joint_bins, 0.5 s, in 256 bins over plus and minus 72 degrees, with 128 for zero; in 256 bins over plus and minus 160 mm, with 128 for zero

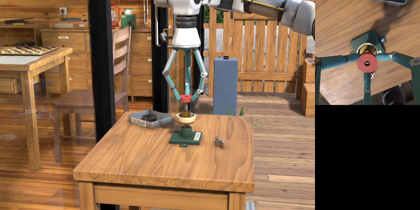R joints 111 28 -93 101 -77 91 37, 473 -5 954, 0 0 -100, -81 -59 0, 35, tips 0 -24 199, 21 13 199, -21 11 199. Torso joints 260. Camera 223 1270 1296, 25 -93 -27, -97 -25 -2

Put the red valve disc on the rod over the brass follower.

127 128 127 129 127 127 128 30 128 128 128 128 128 128 129 128 129 128
